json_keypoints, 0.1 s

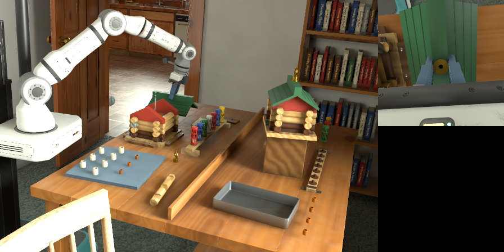R 494 452 126, -26 4 -97, 13 99 0, 24. Base. Camera 1019 -1492 654, -21 93 -32, 97 24 6
{"arm": {"points": [524.8, 447.8, 242.2, 491.3, 430.4, 126.3, 496.9, 473.8, 126.4]}, "base": [0.0, 0.0, 0.000]}

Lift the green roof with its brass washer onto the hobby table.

{"arm": {"points": [524.3, 447.9, 202.6, 492.7, 442.0, 86.5, 495.2, 462.1, 86.6]}, "base": [0.1, 0.0, 0.000]}
